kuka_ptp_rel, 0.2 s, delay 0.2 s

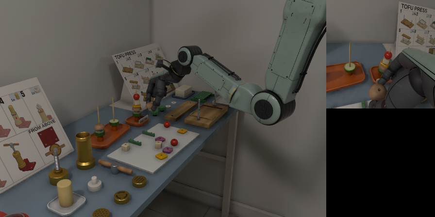R joints 20 5 107 5 -71 26, 616 -141 137, 22 28 -93, 77 -63 0, 22, tips 19 27 149, 20 82 150, 8 54 76, -13 51 68. Torso joints 720. Camera 38 876 577, 43 -83 -36, -89 -46 0

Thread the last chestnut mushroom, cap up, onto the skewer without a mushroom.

PTP_REL {A1 -2.21, A2 5.57, A3 -5.12, A4 -1.95, A5 -0.53, A6 2.78}
GRIP(6.4)
